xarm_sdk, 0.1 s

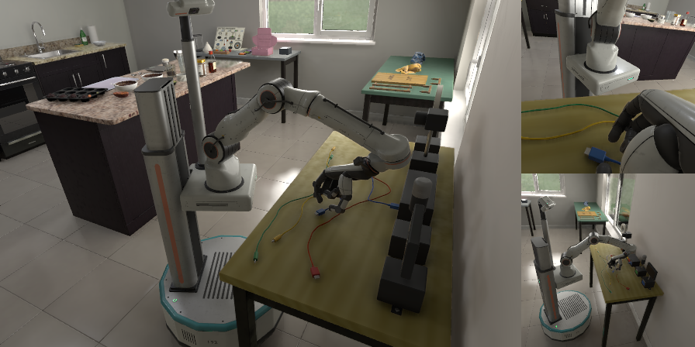R 456 -290 22, -35 -24 -90, -56 83 0, 21, tips 24 37 155, 24 96 157, 9 62 105, -14 57 93, -30 55 85. Base. Camera 325 -1231 681, -7 87 -49, 100 6 -4
arm.set_servo_cartesian([455.6, -290.1, 21.6, -179.8, -25.4, -146.0])
arm.set_gripper_position(131)
arm.move_thumb(23.8, 37.1, 154.7)
arm.move_index(24.3, 96.5, 156.5)
arm.move_middle(9.1, 62.2, 105.0)
arm.move_ring(-14.0, 57.3, 93.4)
arm.move_little(-30.0, 55.3, 85.0)
base.move(0.0, 0.0, 0.0)

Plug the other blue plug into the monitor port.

arm.set_servo_cartesian([456.1, -289.7, 21.8, -179.7, -25.1, -146.1])
arm.set_gripper_position(132)
arm.move_thumb(23.7, 36.5, 154.9)
arm.move_index(24.5, 96.8, 156.2)
arm.move_middle(9.1, 62.2, 105.1)
arm.move_ring(-14.0, 57.3, 92.9)
arm.move_little(-29.5, 55.3, 85.0)
